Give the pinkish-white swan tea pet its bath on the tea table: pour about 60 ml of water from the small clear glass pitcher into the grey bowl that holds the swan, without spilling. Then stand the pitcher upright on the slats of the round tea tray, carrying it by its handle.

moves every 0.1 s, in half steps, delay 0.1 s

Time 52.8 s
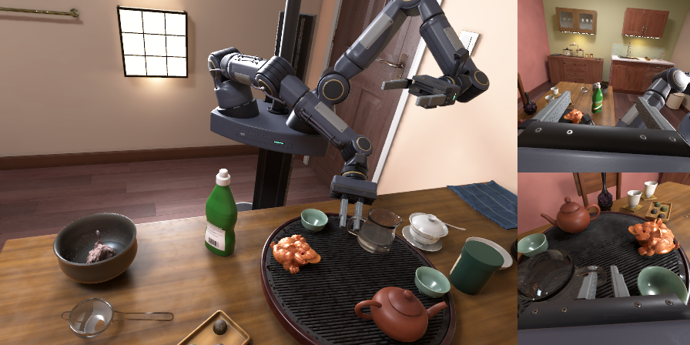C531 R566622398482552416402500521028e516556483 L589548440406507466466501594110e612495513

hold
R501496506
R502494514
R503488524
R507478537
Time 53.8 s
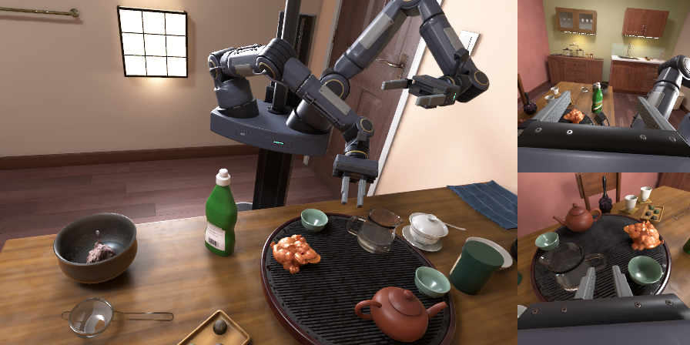C531 R569612412482551416402500521028e515545485 L589548440406507466466501594110e612495513

R505436538500500500540
R506442530500502500540
R504456520500502500540
R501470512500500500540
R499486506500500500540
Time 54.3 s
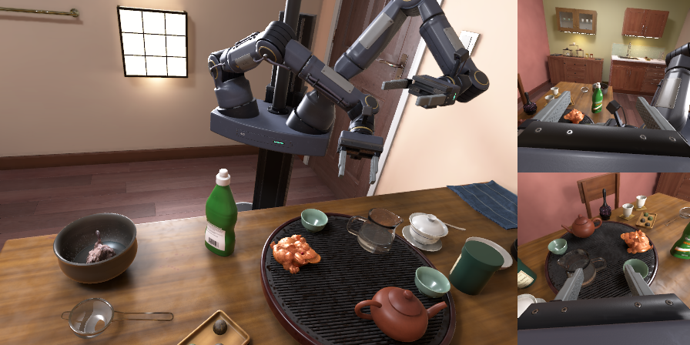C531 R571599420482552416402500521068e514534489 L589548440406507466466501594110e612495513

R499494504500500500538
hold
hold
hold
hold
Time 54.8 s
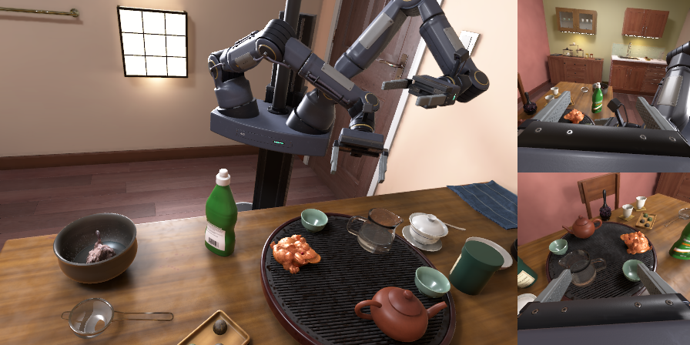C531 R571598420482552416402499521110e513533489 L589548440406507466466501594110e612495513

hold
hold
hold
hold
hold
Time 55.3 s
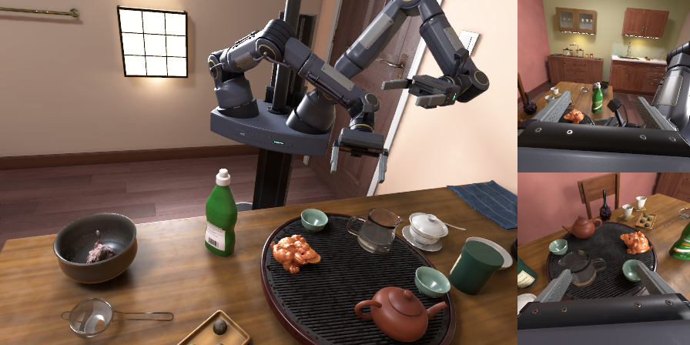C531 R570598420482552416402499521110e513533489 L589548440406507466466501594110e612495513

hold
hold
hold
hold
hold
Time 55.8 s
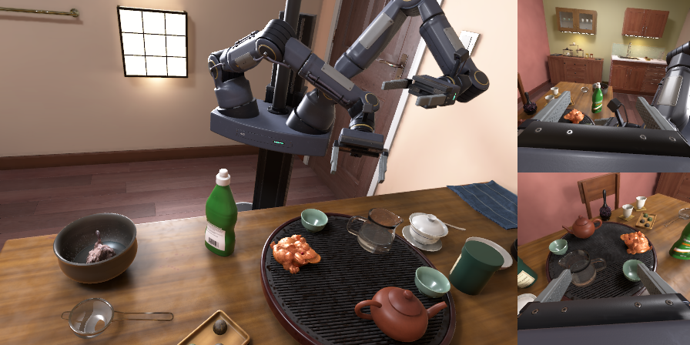C531 R571598420482552416402499521110e513533489 L589548440406507466466501594110e612495513

hold
hold
hold
hold
hold
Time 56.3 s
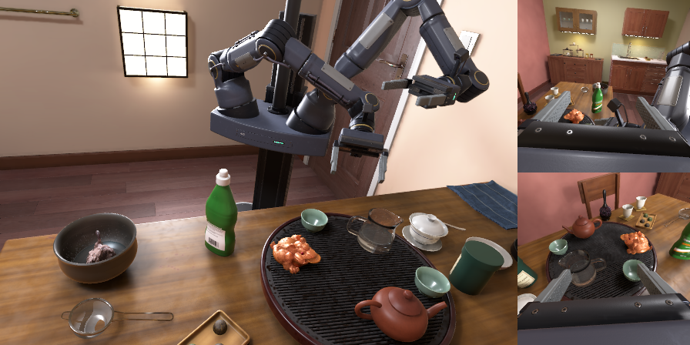C531 R571598420482552416402499521110e513533489 L589548440406507466466501594110e612495513

done
